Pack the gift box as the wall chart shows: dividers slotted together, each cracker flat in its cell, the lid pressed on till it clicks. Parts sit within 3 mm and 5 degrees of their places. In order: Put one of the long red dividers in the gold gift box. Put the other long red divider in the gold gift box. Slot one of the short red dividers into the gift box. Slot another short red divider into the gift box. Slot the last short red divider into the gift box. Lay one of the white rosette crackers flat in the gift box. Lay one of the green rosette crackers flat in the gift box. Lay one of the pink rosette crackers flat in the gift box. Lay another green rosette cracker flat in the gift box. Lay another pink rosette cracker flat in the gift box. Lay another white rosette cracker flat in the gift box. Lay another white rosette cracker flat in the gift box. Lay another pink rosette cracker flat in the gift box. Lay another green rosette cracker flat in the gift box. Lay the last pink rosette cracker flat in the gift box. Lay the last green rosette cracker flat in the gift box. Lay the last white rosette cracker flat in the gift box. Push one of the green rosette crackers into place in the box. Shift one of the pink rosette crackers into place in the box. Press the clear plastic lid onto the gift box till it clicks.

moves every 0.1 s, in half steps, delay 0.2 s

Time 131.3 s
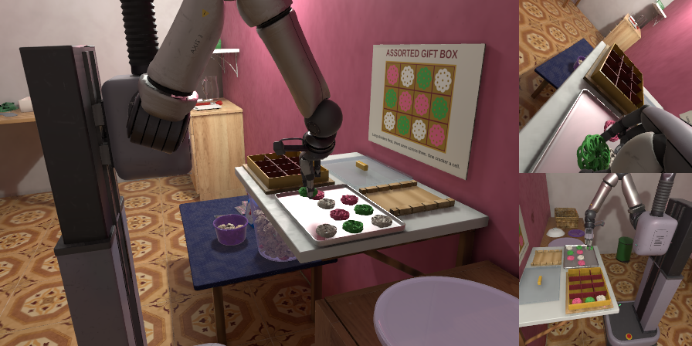C518 R525575453500600500496501600024t512514604i512565605m505536558r492535551e491470416

R458500631501526498500e528518498
R456502630502526501500e564548465
R455500627502526501500e600586447
R460498627502528501500e610600467
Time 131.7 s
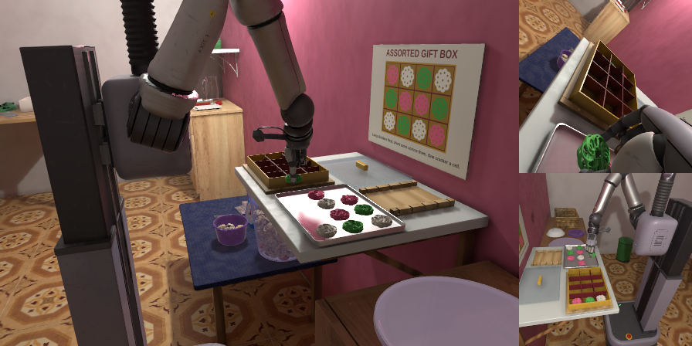C518 R518575477501600499513501599024t512514604i512565605m505536558r492535551e494471420

R464494627503528499500
R465492630503528499500
R460496630503526499500
R460500625503526499500
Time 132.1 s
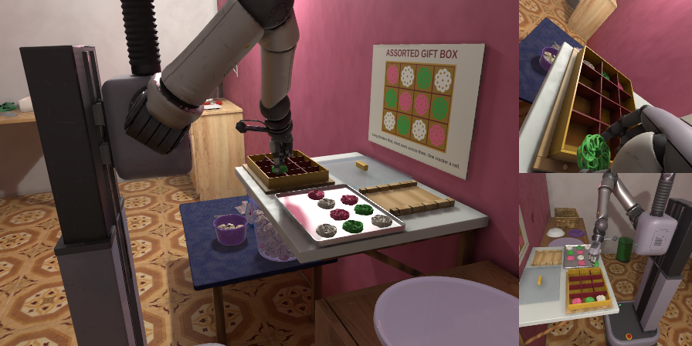C518 R511576498500600499528501596024t512514604i512565605m505536558r492535551e509485421

R464508609503522499500
R469512594503520499500
R475514573501516498500
R482512556501512498500
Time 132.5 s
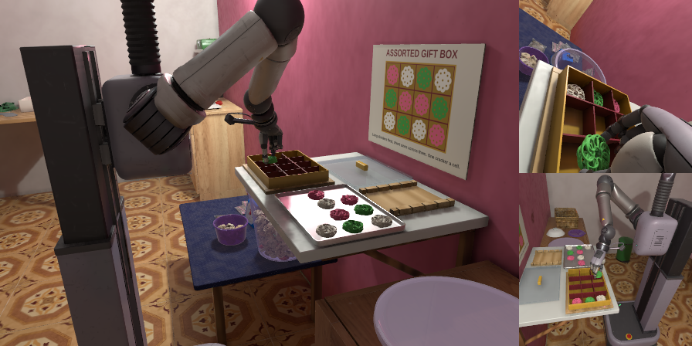C518 R505576518500600499542501591024t512514604i512565605m505536558r492535551e511489439

R489508532
hold
R498500504502500501500
R500500500
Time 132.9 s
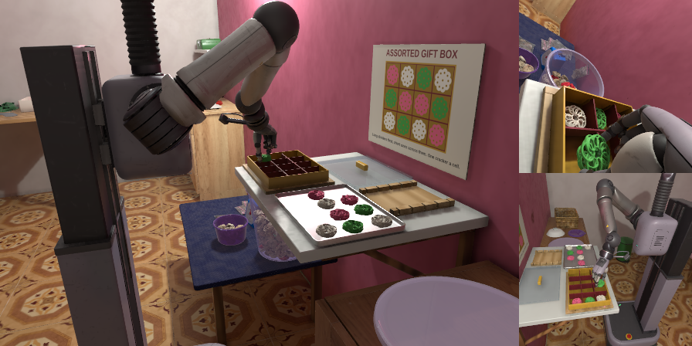C518 R502578527501600499548500588024t512514604i512565605m505536558r492535551e510491447

hold
hold
R498508499
R497518501
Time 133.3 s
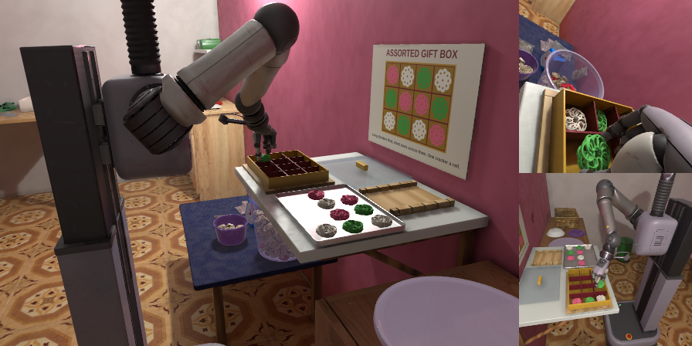C518 R502578527500600500548500588024t512514604i512565605m505536558r492535551e510492447

R497528501
R499530502
R500526500
R500520500t500503500
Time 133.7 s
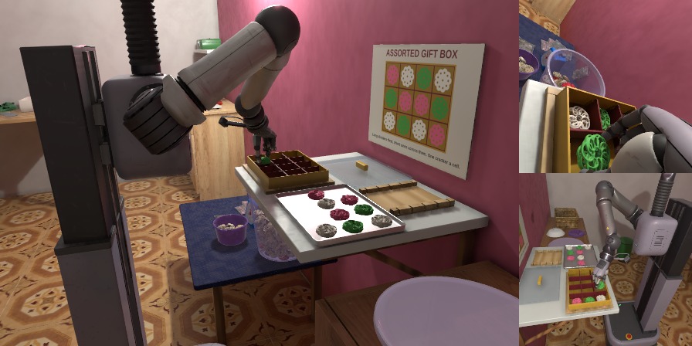C518 R502580527500600500548500588024t512514604i512565605m505536558r492535551e511493448

Rt500501500i500499500
Rt500499500i500501500
Rt500498500i500502500
R498498499
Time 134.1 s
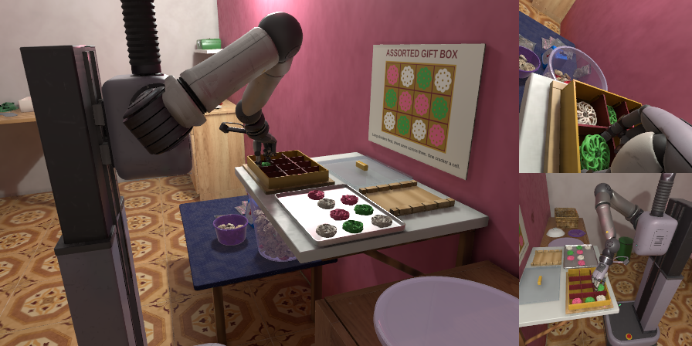C518 R502584528500600500548500588025t512513605i512565605m505536558r492535551e512496450

hold
R498496499
R498492499
R497484501t500498500i500501500
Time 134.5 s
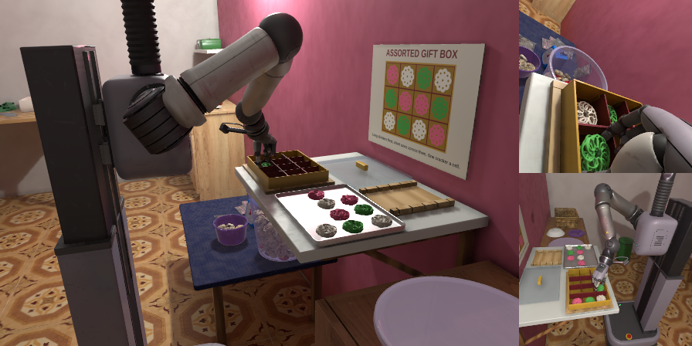C518 R502584527500600500548500588027t512512605i512567605m505536558r492535551e512496449

R499476502
R501468498m500500501r500500501
R510462485i500501500m500500503r500499502
R521462466m500500504r500499503
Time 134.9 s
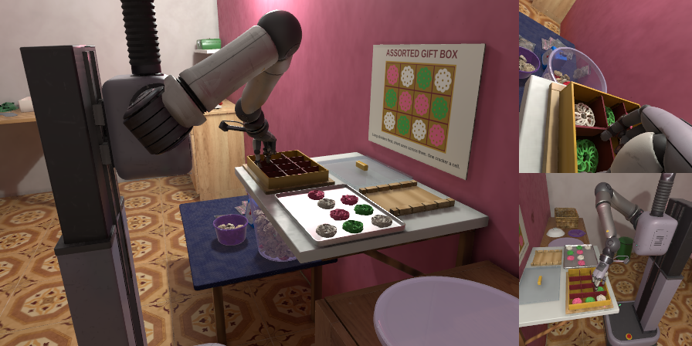C518 R502582527500600500548500588028t512511605i512567605m505536558r492535551e511494449

R539470439500498500500r500499503
R552484417
R564492398m500500501
R568498389500498500500r500500501
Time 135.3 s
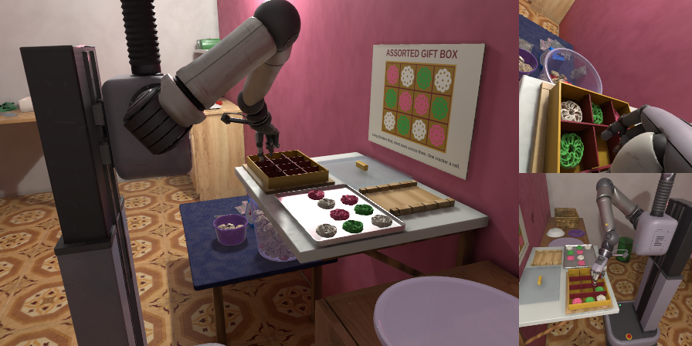C518 R505576523500600500547500588029t512510605i512568605m505536561r492534554e510490442

R572498386
R571500383
R569502387497498501500
R567504391
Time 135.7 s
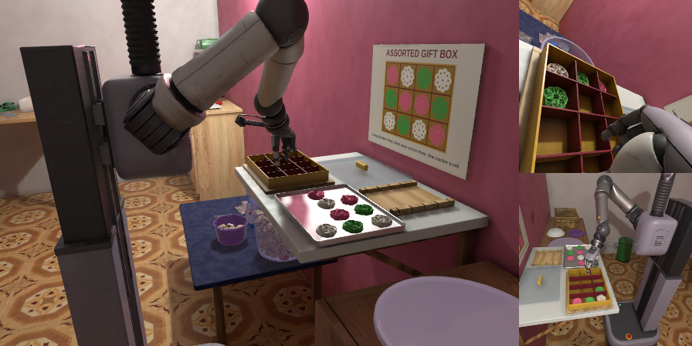C518 R516576505500600501546499589029t512510605i512568605m505536562r492533555e512488423

R560512405498498499500
R551518418500498500500
R540522437
R530520452
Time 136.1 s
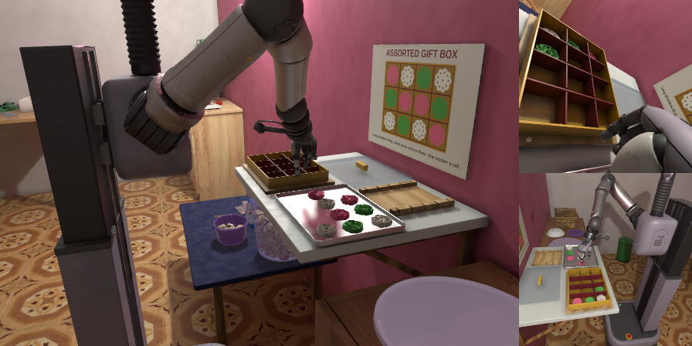C518 R528576486500600500545500589029t512510605i512568605m505536562r492534555e507486407

R518514473
hold
hold
hold
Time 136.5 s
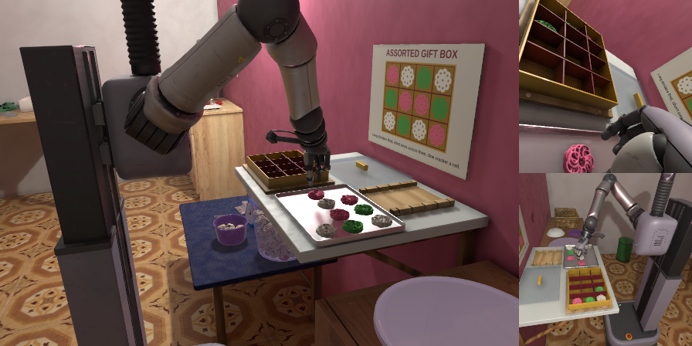C518 R534580477500600500545500590029t512510605i512568605m505536562r492534555e506487403

hold
hold
hold
R498498504
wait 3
R498516504500494500500
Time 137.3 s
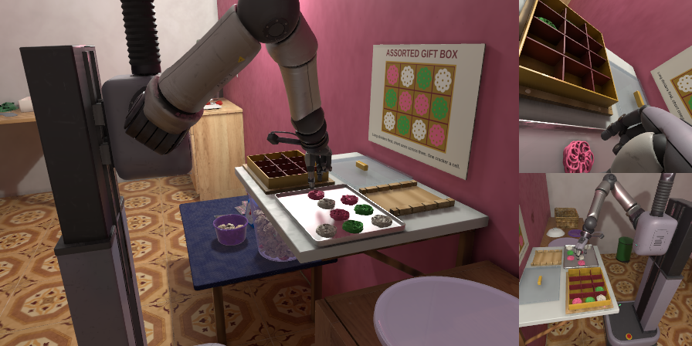C518 R534580477500600500545500589029t512510605i512568605m505536562r492534555e506487403

R498532504500490500500
R498542504
R499540502
R498530499
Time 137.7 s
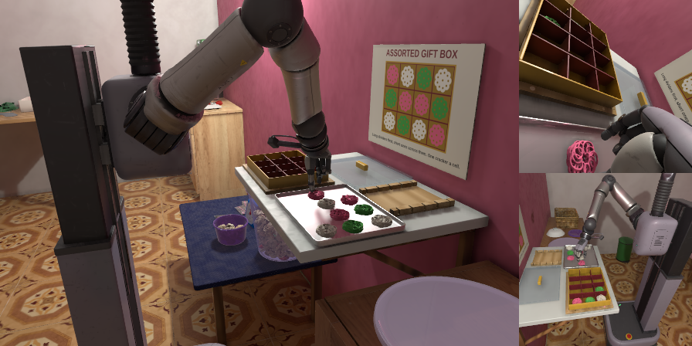C518 R534584477500600500541500591029t512510605i512568605m505536562r492534555e509490403

R498518499
R499508502
hold
hold
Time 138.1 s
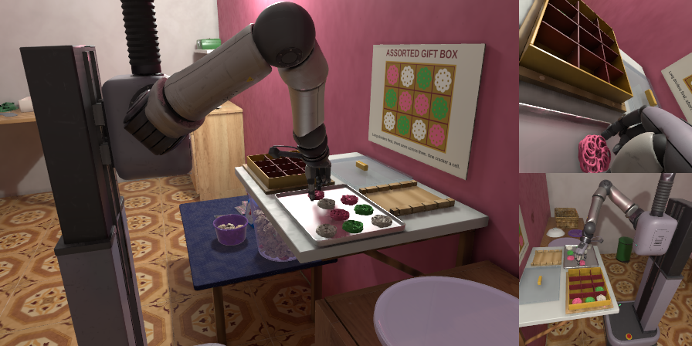C518 R534588477500600500541500591029t512510605i512568605m505536562r492534555e511496401

Rt500504500i500496500
Rt500505500i500495500
Ri500495500
Rt500501500i500499500
Rt501504500i501496500m500500499r500500499
Rm500500498r500500498
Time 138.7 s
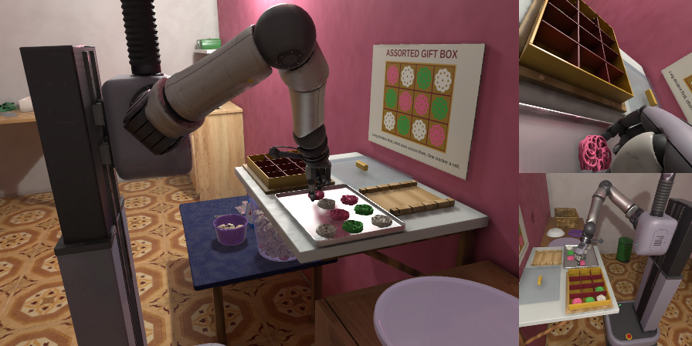C518 R534588477500600500541500591025t512513605i512565605m505536562r492534555e512496400

R497498501t501505499i501495499m500500497r500500497
R497486501t500505499i500495499
R499470502m500500498
R498452504m500500498r500501499
R494442508e448404568
R491440518498502499500e438396594
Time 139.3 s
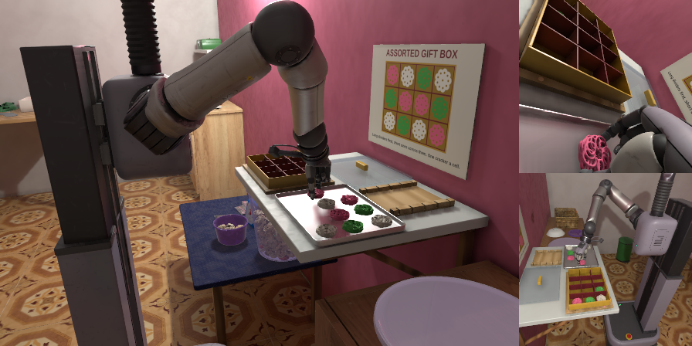C518 R534587477500600500541500591024t513513604i512564605m505536559r492534552e510494401

R481450551e471446559
R471464586498504499500e507496535
R462480613500504500500e535530533
R458490626500506500500e538530563
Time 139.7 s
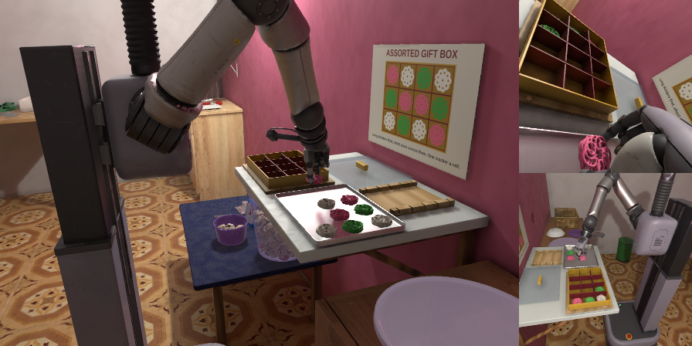C518 R532577482500600499541500591024t512513604i512564605m505536557r492534552e503480413

R456496634e530524588
R452498637501506498500e520520604
R452498633
R453502626503504499500
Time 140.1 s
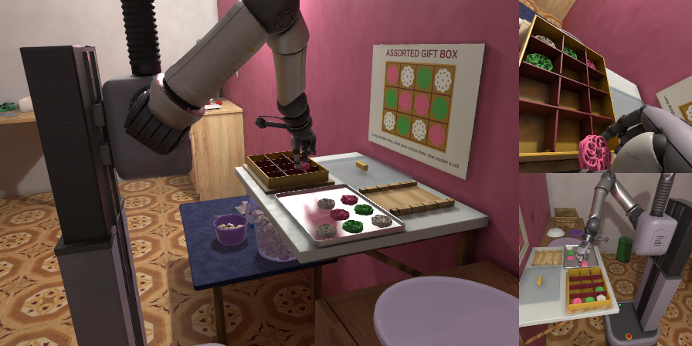C518 R526575499500600499544501590024t512513604i512564605m505536557r492534552e508484422

R459506614
R467512595502504501500
R474514574
R481512553
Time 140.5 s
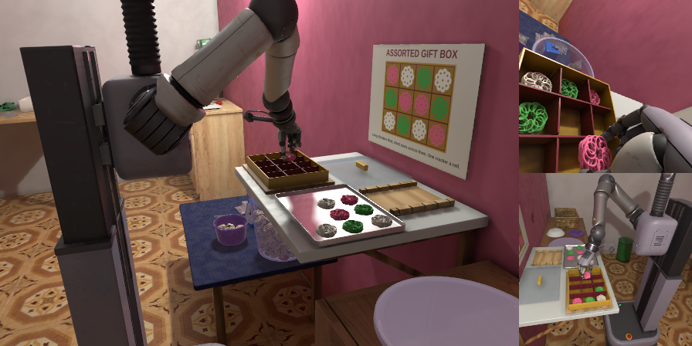C518 R519575521500600499546500589024t512513604i512564605m505536557r492534552e509487440

R488508530
hold
hold
hold
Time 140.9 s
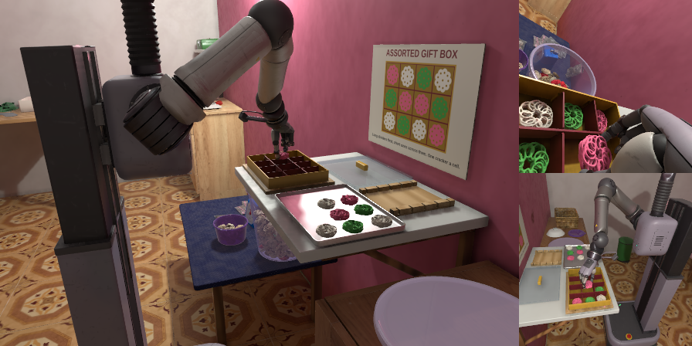C518 R515578532500600499547501588024t512513604i512564605m505536557r492534552e507490450

hold
hold
hold
R501500498
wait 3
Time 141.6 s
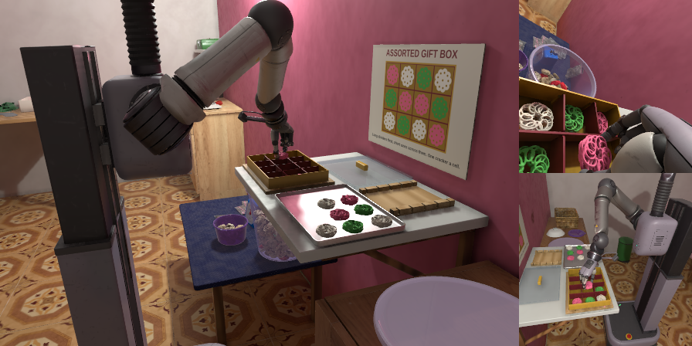C518 R515578532500600500547500588024t512513604i512564605m505536557r492534552e507490450

R497508501
R497518501
R497528501
R497530501501502498500
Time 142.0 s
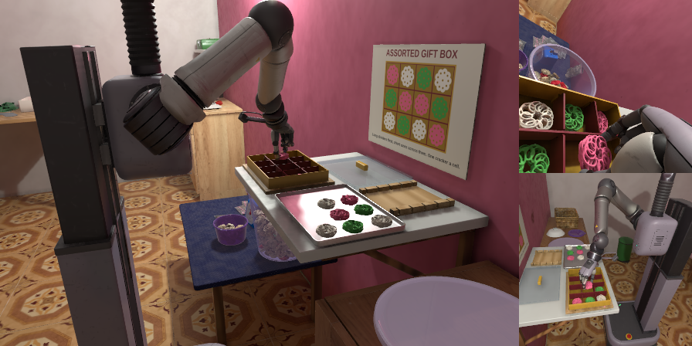C518 R515579532500600500547500588024t512513604i512564605m505536557r492534552e508491450

R499526502
R500520500t500504500i501496500r500500499
R500510500500500500500t500501500i500499500r500500499
R500502500t500499500i500501500r500500501
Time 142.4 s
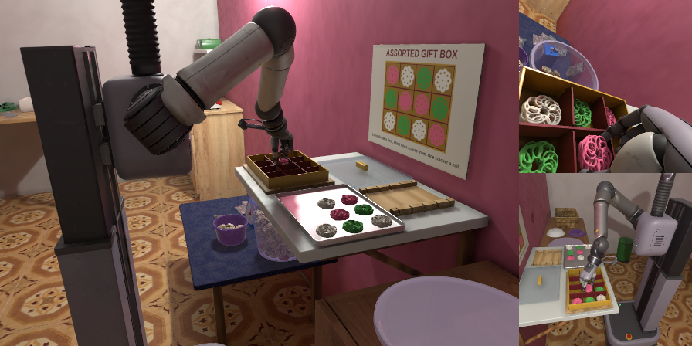C518 R515583532501600500548500588024t512513604i512564605m505536557r492534552e509493452

R497492501t500498500i500502500r500500501
R497484501t500499500i500500499
R497474501t500499500i500501500
R499468497t500498500i500502500
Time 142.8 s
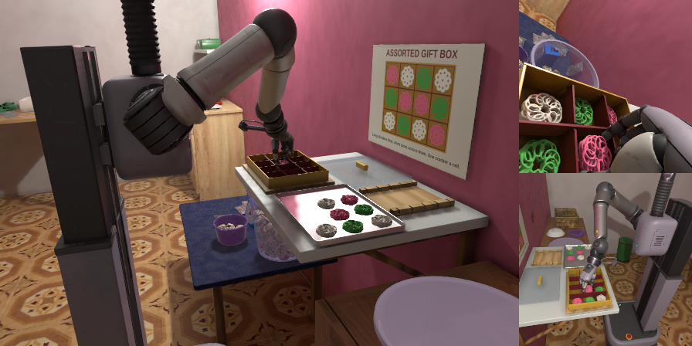C518 R515584532500600500548500588026t512512604i512566605m505536557r492534552e509494452

R504462482500498500500
R512460461500496500500t500499500m500500502r500500501
R524470429500494500500m500500503r500499502
R533482402500494500500m500500504r500499503
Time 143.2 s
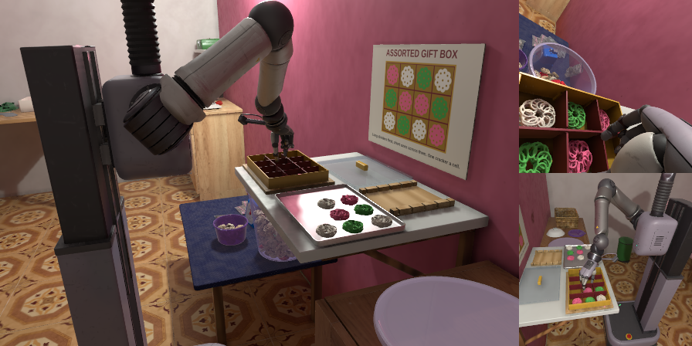C518 R515578529500600500547500588029t512510604i512567605m505536558r492534552e507489448

R538492383500492500500
R540498373499492502500
R542500369499490502500
R541500371497490501500m500500501
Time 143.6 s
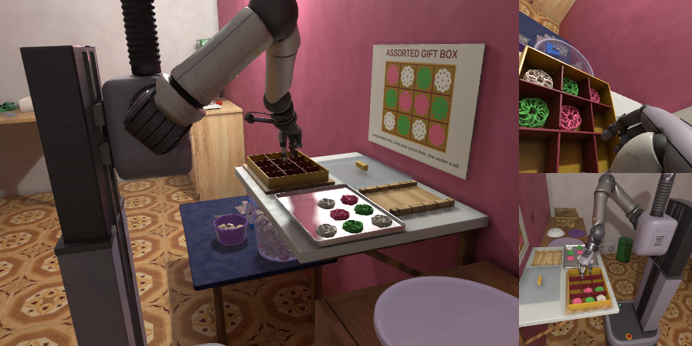C518 R521575514501600501544499590029t512510604i512568605m505536561r492533555e509486436

R539500376498490499500
R537498384498492499500e468478424
R538500387500494500500
R539502385500494500500
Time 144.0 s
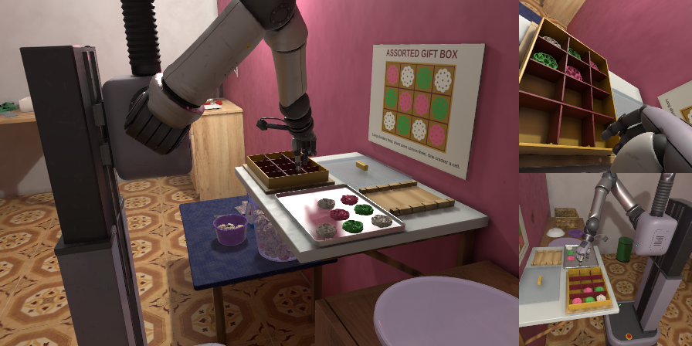C518 R528575492500600500538500592029t512510604i512568605m505536562r492533555e506482419

R536510386500492500500
R529520396497490501500
R523524418
R518522440498494499500
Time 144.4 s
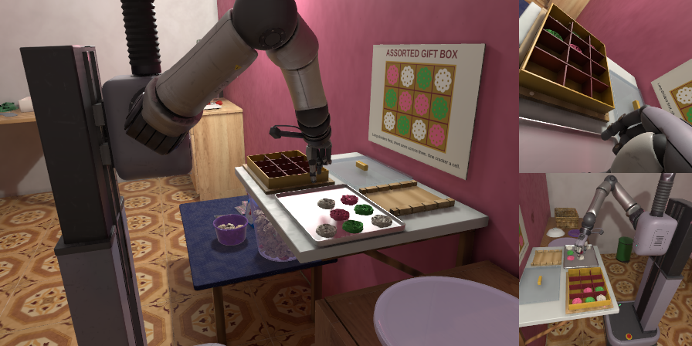C518 R535576473500600501535499594029t512510604i512568605m505536562r492533555e505489397

R512516461498496499500
hold
hold
R500500500
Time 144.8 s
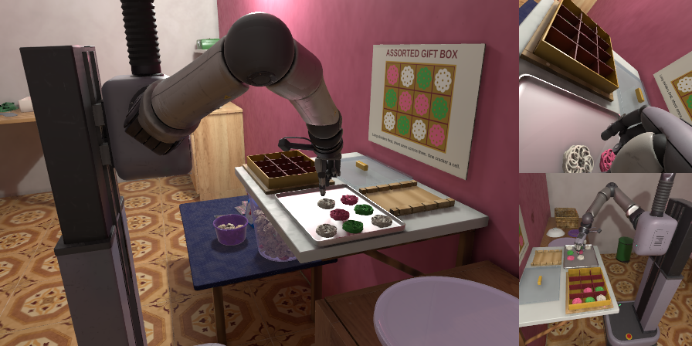C518 R538580462500600500532500595029t512510604i512568605m505536562r492533555e502500382

hold
hold
R501516503500496500500
R501534503500494500500
R501542503500492500500
